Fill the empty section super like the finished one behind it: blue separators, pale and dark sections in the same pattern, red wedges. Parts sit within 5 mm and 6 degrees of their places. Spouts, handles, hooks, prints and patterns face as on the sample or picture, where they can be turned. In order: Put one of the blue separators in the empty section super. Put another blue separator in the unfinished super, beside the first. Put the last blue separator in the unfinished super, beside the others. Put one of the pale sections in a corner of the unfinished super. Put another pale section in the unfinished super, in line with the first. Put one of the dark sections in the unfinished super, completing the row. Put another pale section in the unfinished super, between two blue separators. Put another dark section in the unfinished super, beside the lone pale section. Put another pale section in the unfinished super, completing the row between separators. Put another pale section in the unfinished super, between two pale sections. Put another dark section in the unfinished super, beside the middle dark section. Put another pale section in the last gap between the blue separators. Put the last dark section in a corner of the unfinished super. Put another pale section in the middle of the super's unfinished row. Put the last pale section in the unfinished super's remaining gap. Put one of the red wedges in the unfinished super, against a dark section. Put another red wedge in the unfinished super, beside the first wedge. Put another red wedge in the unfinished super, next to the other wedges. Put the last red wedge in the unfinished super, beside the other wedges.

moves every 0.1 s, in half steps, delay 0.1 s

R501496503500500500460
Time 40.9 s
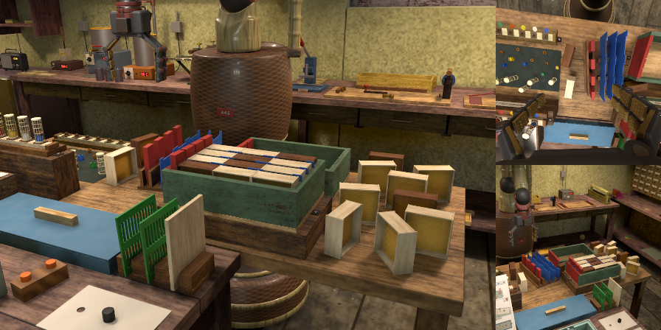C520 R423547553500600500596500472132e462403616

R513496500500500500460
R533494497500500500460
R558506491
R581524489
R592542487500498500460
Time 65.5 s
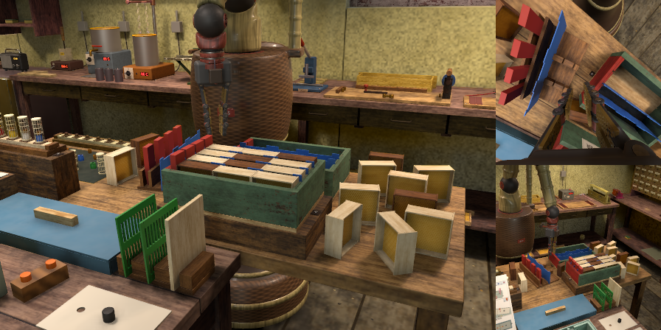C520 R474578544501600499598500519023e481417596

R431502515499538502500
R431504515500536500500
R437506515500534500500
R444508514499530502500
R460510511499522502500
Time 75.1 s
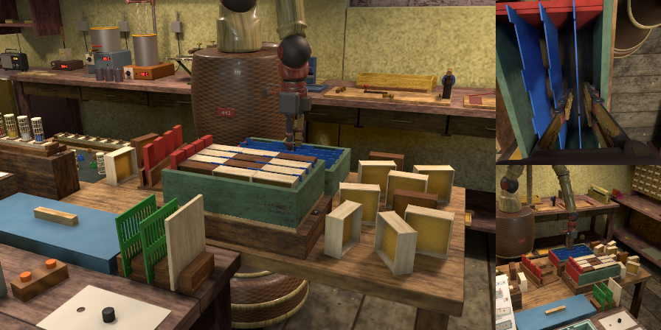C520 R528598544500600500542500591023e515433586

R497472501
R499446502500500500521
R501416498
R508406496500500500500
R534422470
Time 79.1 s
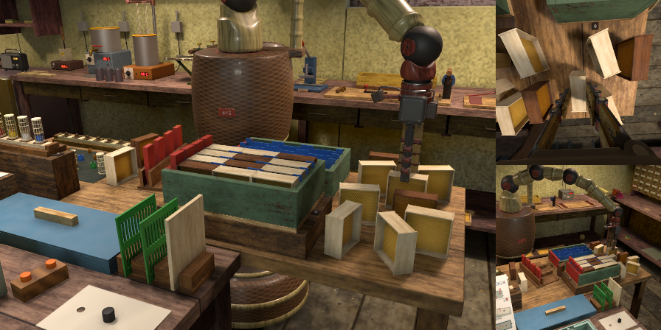C520 R589590490500600499544501590032e544467570

hold
hold
hold
R499474504
R499446504
R499414502
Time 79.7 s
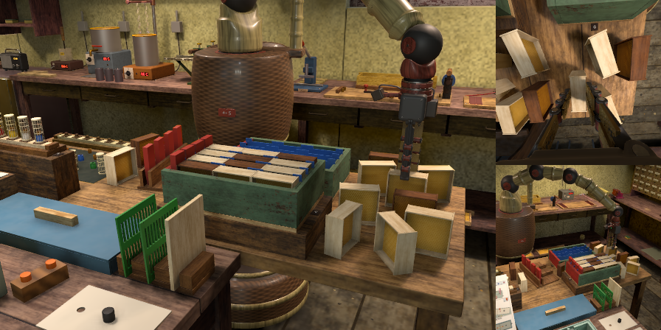C520 R589588490500600499544501590031e544466570

R497400503
R490394505
R475400510
R447424523
R421450535
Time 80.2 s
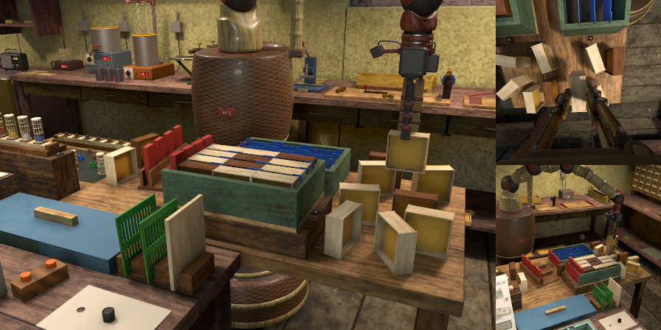C520 R586563491500600499544501590031e540449575

R406472542
R401484543502498501500
R401496543
R402502541
R402504541
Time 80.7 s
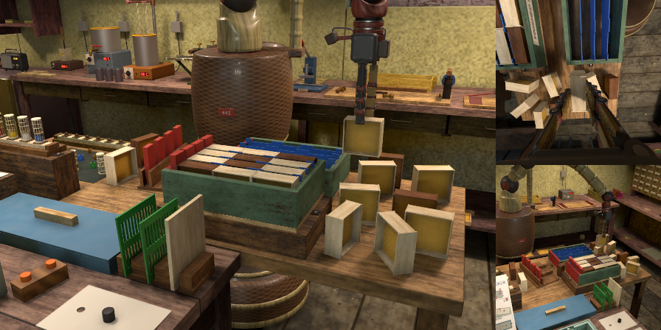C520 R561559501501600499543500590031e527431582

R404504542
R411506540499498502500
R426510535
R449510522
R469510514
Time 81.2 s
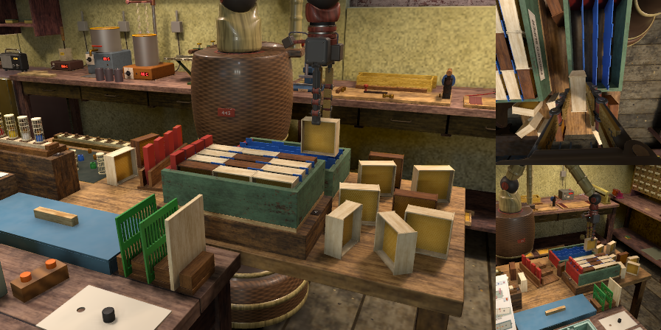C520 R539562510500600499542501591031e516423587

R485506505500500500500
R494504504
R497500503
hold
R499496504
R499496504
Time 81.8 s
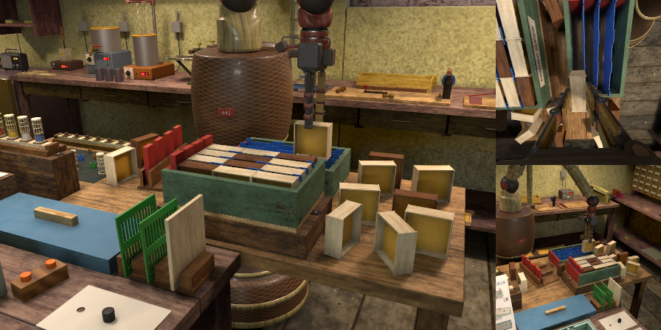C520 R536564511500600499542501591031e514423586

hold
R497502501
R497506501
R499512502
R501512504
R500516506
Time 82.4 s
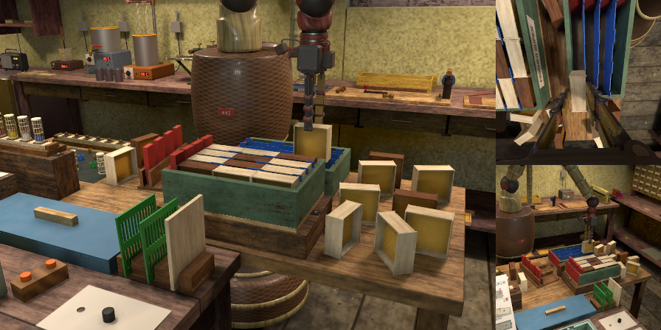C520 R536566511500600499542501591031e514424586

R500522506
R501540504
R502554501
R503562497
R503560499
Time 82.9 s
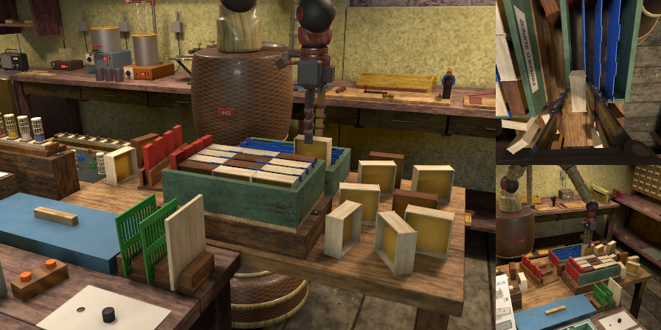C520 R537575511500600499542501591031e516430582

R502548501
R501530504498500499512
R499512502
R499502504
R499498502
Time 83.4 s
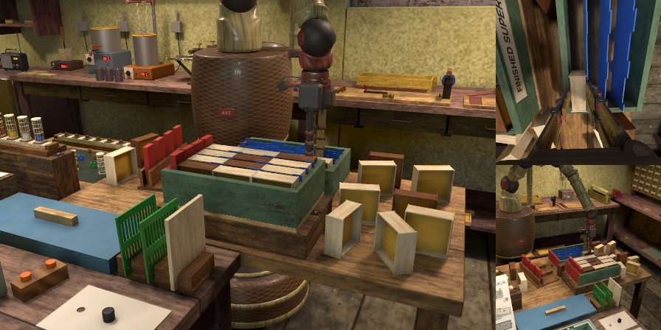C520 R538587511500600499542501591031e517438578

hold
hold
hold
hold
hold
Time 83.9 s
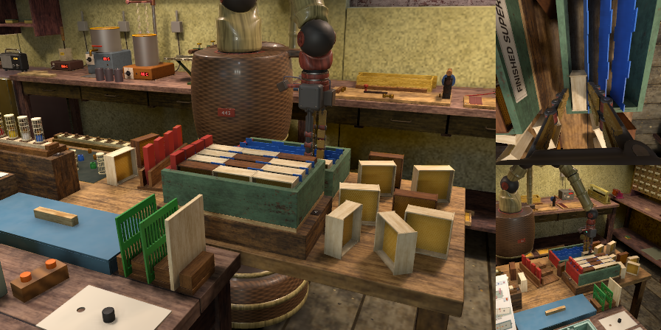C520 R538587511500600499542501591043e517438577

hold
R499472504500500500503
R500442500
R508414484500498500500
R516408468500494500500
R531424439500488500500
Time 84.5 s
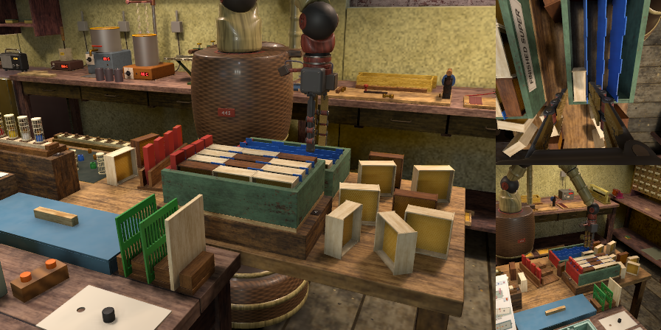C520 R539575509500600499541501591046e517432580

R543450416500484500500
R550476403500482500500
R553490400500480500500
R550508403500482500500
R545526412498484499500
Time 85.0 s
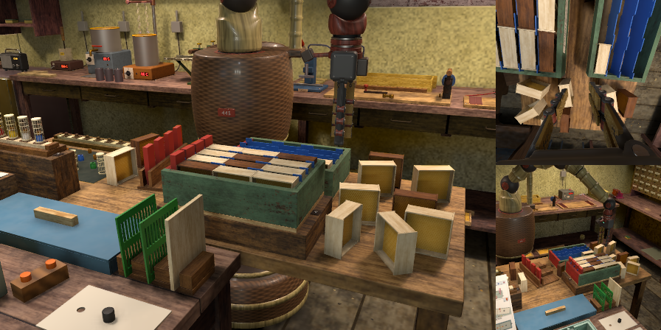C520 R551566485500600500527500596046e521440573

R530554441498488499500
R515570469
R505562493496498499500
R499538502
R499518504
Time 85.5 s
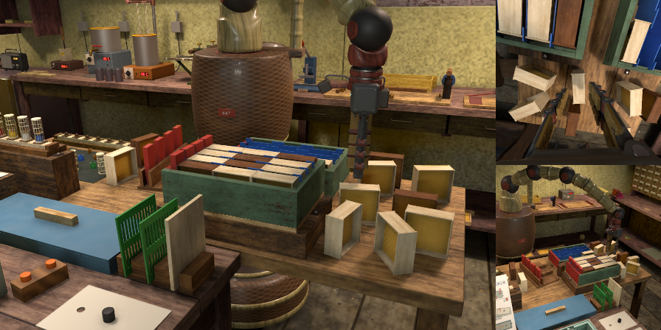C520 R557581474499600500520500598046e526462563

R499510504
hold
hold
R497496503
hold
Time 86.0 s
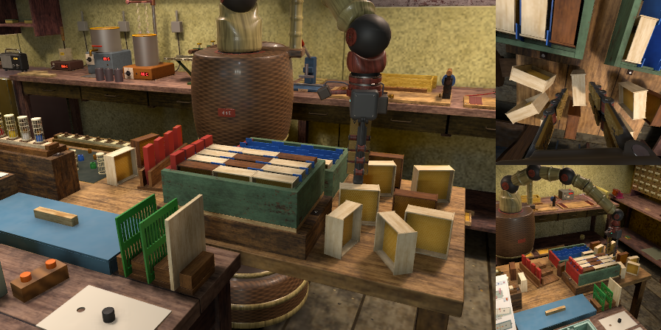C520 R557583474500600499520501598046e526463563

hold
hold
R499508504
R498520506500498500500
R496528505
R497524503
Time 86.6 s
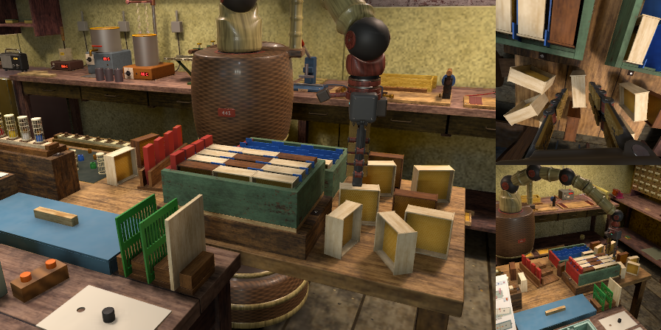C520 R556586474500600499519501598046e526465562

R497512503
R499500504
hold
R499496504500500500482
hold
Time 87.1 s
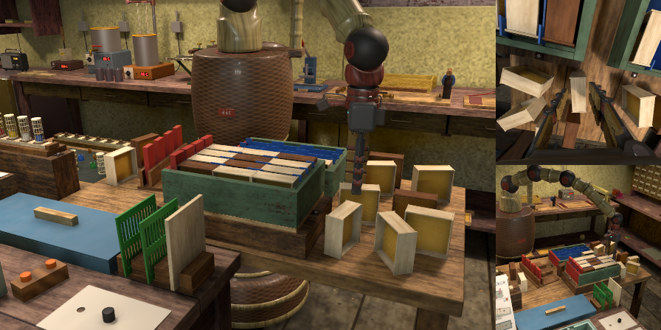C520 R556589474500600499519501598046e526467562

R499498504
hold
hold
hold
hold
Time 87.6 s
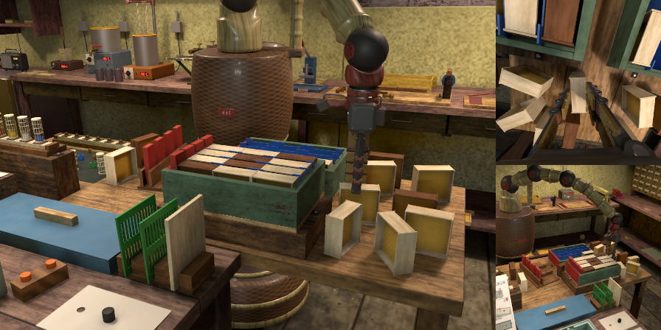C520 R556590474500600500519501598032e526467562

hold
R499472502500500500496
R499444502
R499412502
R499398504
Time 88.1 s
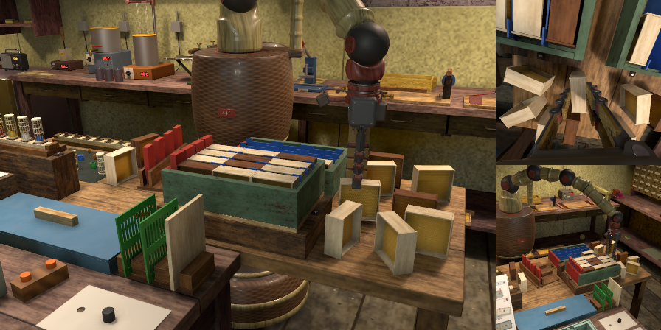C520 R556585474500600499519501598031e526464563

R499388504
R497388501
R497390501
R495394507
R477410528500504500500
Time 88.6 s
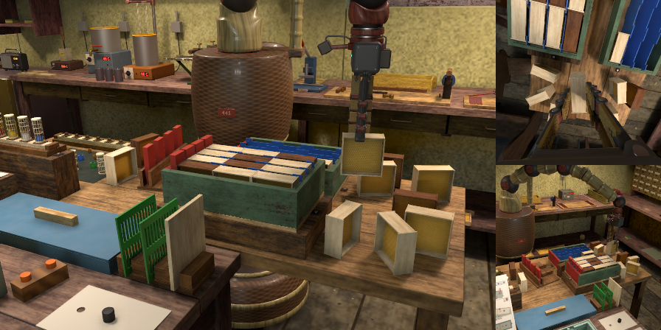C520 R556558474500600499519501598031e524448568

R458432551500508500500
R440466572500510500500
R431494579500512500500
R429516583502512501500
R433524580502512501500
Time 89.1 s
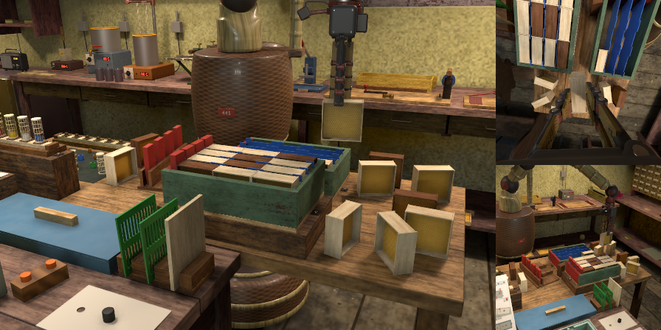C520 R545545487500600498525502597031e517428579

R433526580502512501500
R432526582502512501500
R432528582502512501500
R435532579502510501500
R441536570502510501500
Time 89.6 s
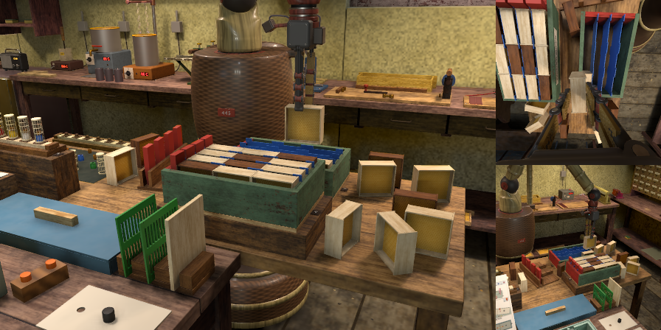C520 R528553508500600499536501593031e508418589

R451536559500508500500
R467532539500506500500
R481522523
R492514510
R498508506
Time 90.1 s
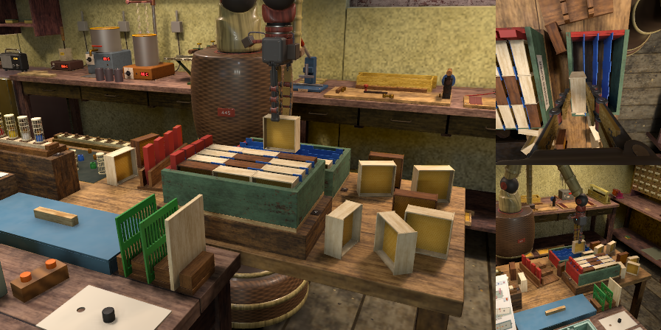C520 R517562520500600499542501591031e504416592

hold
hold
hold
hold
R496502501500502500500
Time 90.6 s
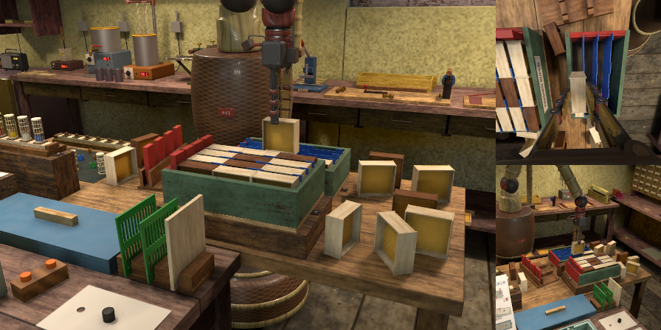C520 R517564521500600499542501591031e504417592

R492508499
R493512502
R499512504
R502516507
R502522507
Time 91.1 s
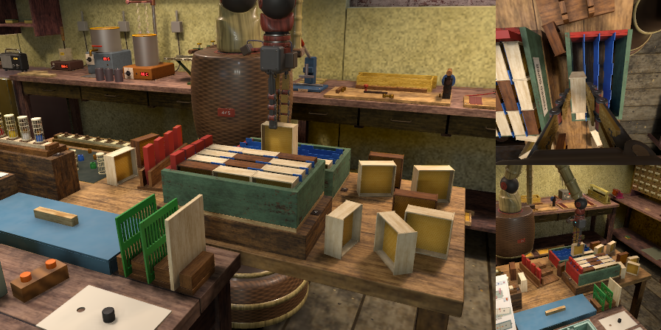C520 R516567521500600499542501591031e504419590

R501540504
R500556500
R503564499
R505562498
R504548501
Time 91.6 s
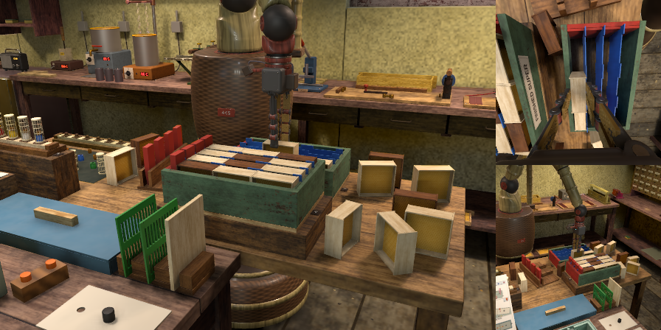C520 R517581520500600500542500591031e505426584

R501530503498500499512
R499512502
hold
hold
hold
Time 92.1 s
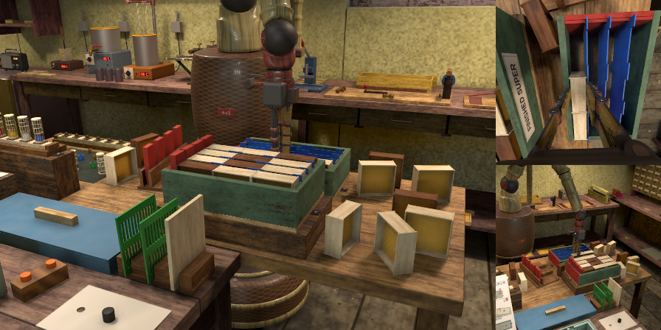C520 R517587520500600499542501591035e506432581

hold
hold
hold
R499472502500500500503
R494448504500502500500
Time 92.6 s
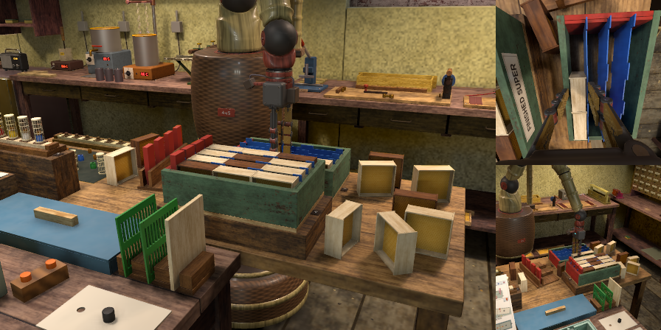C520 R517587520500600499542501591043e506432581

R475438516500514500500
R450448533500526500500
R434466540500532500500
R429480542500536500500
R429490542502538501500
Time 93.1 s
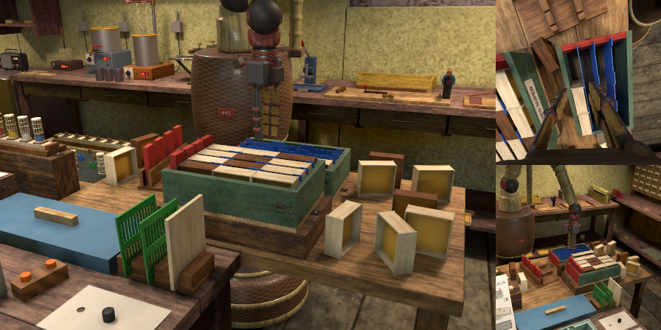C520 R507575527500600499558501581046e501422589

R429492542502538501500
R429492544502538501500
R427492544499538502500
R427494544499536502500
R429494544500536500500
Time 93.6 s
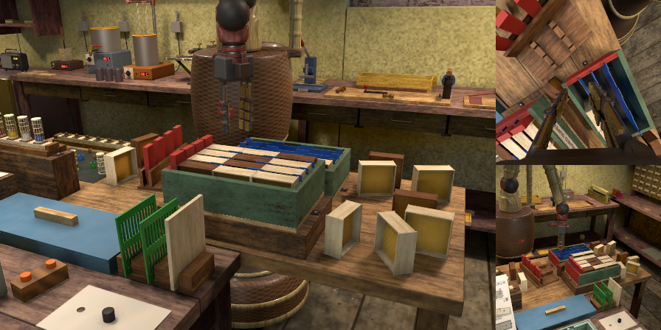C520 R488574537500600499583501556046e490417595

R429494544502538501500
R429494544502538501500
R429496544502536501500
R429494542499536502500
R429494544499536502500
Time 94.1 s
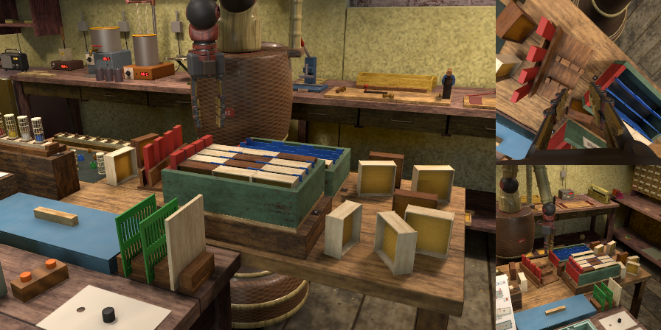C520 R469573548501600499597499526046e480414600

R429494542499538502500
R429496544502538501500
R427494542502538501500
R427494542502536501500
R429494544501536503500
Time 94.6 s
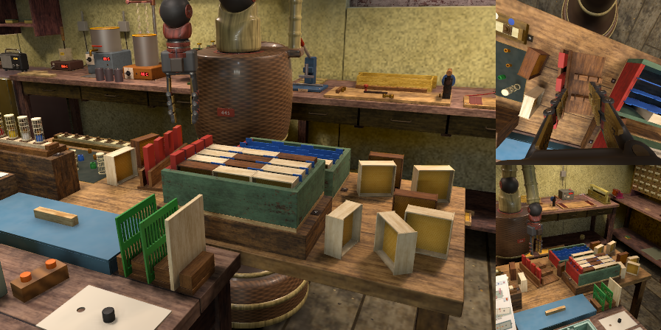C520 R450572559501600499600499491046e470412606

R429496544501538503500
R429498542499538502500
R429502542500536500500
R429510542502536501500
R433522539501536503500
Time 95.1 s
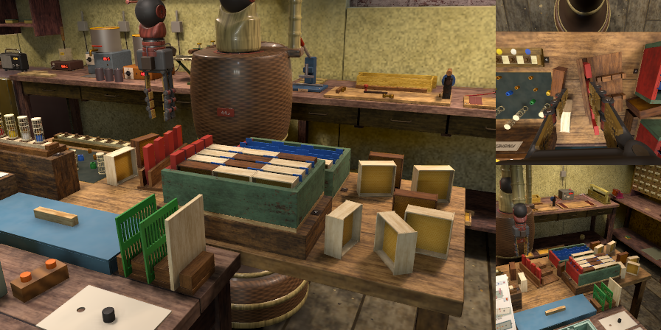C520 R432573571501600499591499459046e460411612

R443532535501532503500
R463534525501520503500
R481532512499510502500
R494522504
R501512504
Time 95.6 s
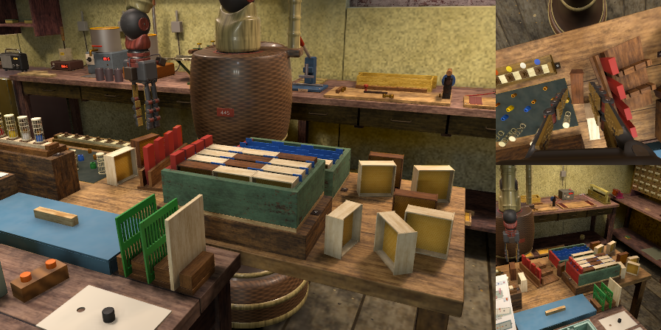C520 R420581577500600499581499441046e450417612

R502502501
hold
hold
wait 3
R504498501
hold
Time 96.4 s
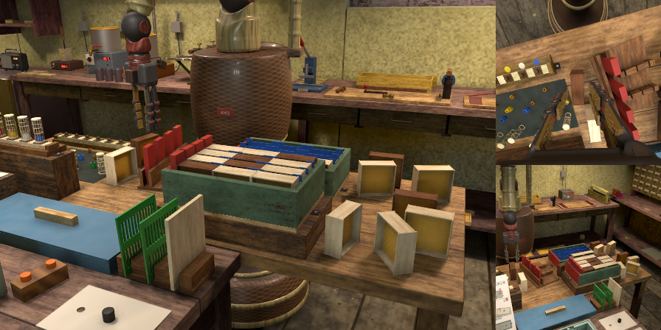C520 R420583577500600499581500441046e449418611

hold
hold
R501510503
R501524504
R501534504503502499500
R499530504
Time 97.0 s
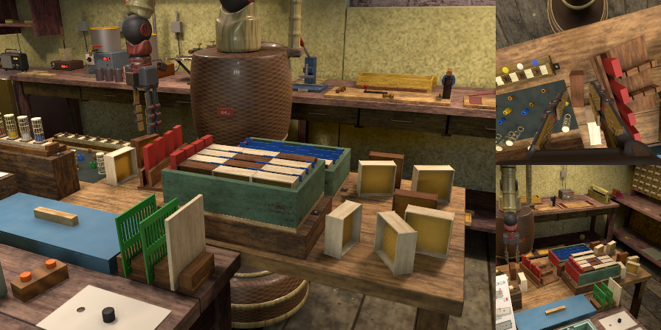C520 R421585577500600499581500441046e448420610

R501516503500500500500
R501502503
hold
R501496503500500500482
R502498501
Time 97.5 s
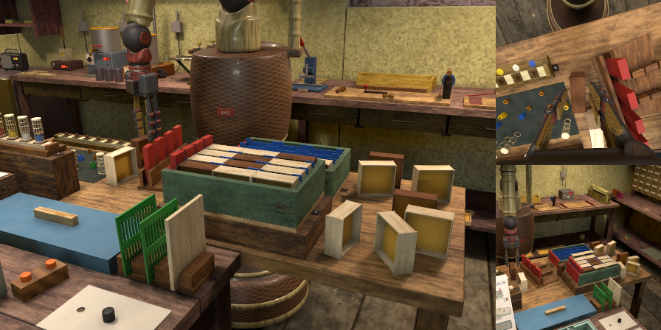C520 R420590577500600500581500441046e446424608

hold
hold
hold
R501498503
hold
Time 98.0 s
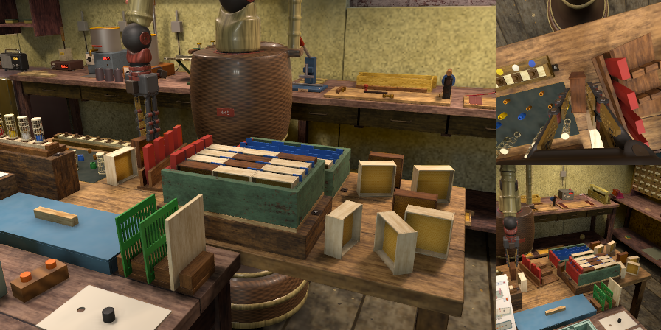C520 R420590577500600500581500441032e446424608

hold
hold
hold
R502472501
R502442501
R500410500
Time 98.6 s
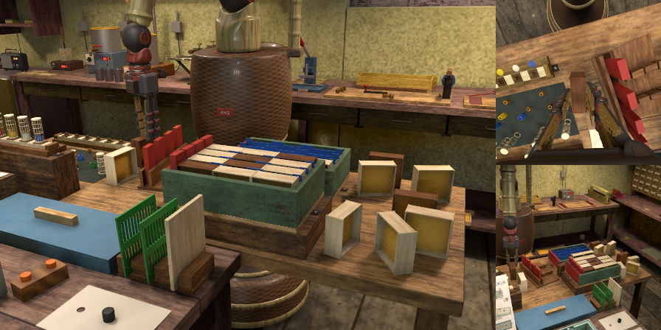C520 R421589577500600500581500441031e446423608

R504394501500500500500
R505384498500498500500
R511388493500492500500
R530414481501480498500
R549442471501468498500
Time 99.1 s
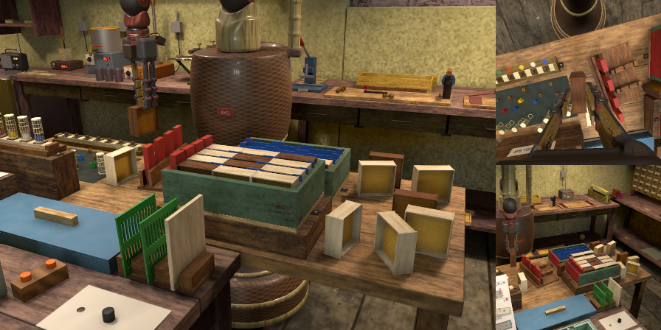C520 R421563577500600499582500443031e458406622

R558468464500462500500
R560484462500460500500
R562494465501462498500
R561496467499462497500
R559500466498460499500
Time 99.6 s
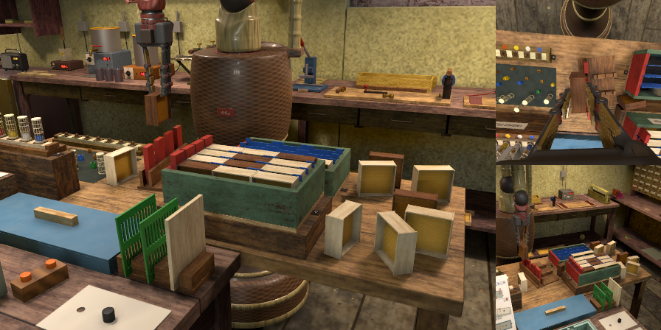C520 R436555568499600500596501472031e468402622

R559502466498460499500
R559502466499460497500
R559502466499460497500
R559504466498462499500
R559504466498462499500
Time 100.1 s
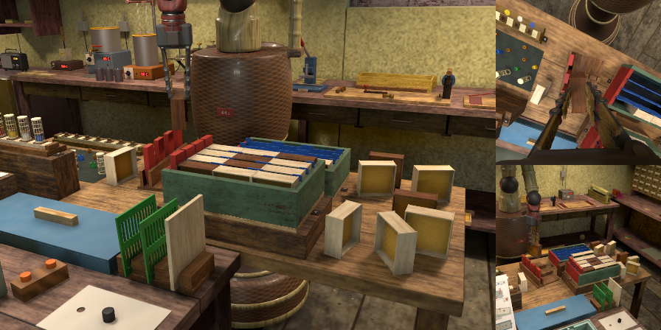C520 R451556558500600500600500508031e474402617

R559502466501462498500
R557502465501460498500
R555502465498460499500
R557502467498462499500
R557502467498462499500
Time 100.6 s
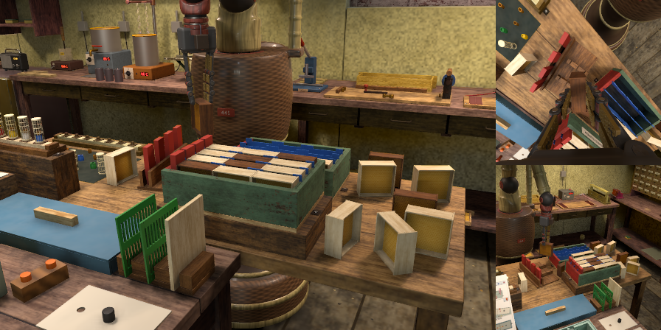C520 R467557548499600500591500542031e480405611

R557502465499460497500
R557504465499460497500
R557504465499462497500
R557506467501462498500
R557506467498462499500
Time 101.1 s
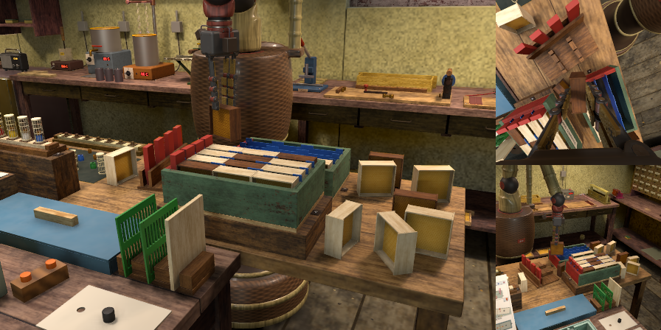C520 R483559539500600500570500571031e487408604

R553508470498464499500
R547510475498468499500
R533510480499476497500
R521510489499484497500
R510508495
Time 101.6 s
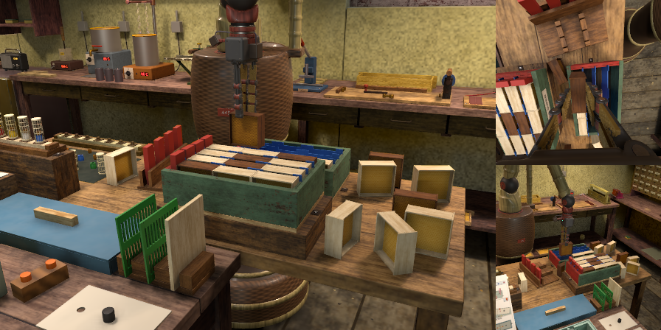C520 R496562531499600500546500589031e494412598

R503504499500496500500
R499500502500498500500
hold
hold
hold
hold
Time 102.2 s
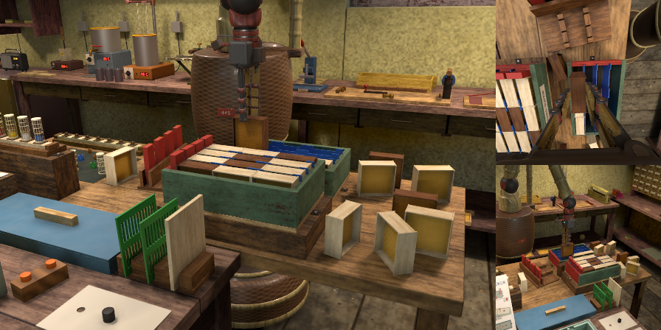C520 R497564530500600500542500591031e494413596

hold
R497496503
hold
R497496503
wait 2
R495500502
R490504503
